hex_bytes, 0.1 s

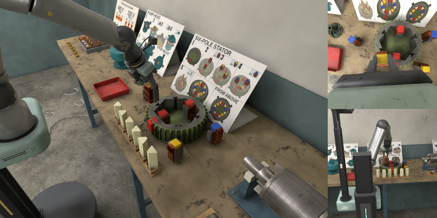R -64 452 734, 30 91 30, 70 1 -72, 30. Camera 656, -2 62 79, 100 3 0

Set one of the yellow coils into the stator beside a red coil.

8418FE81F74A808954D24
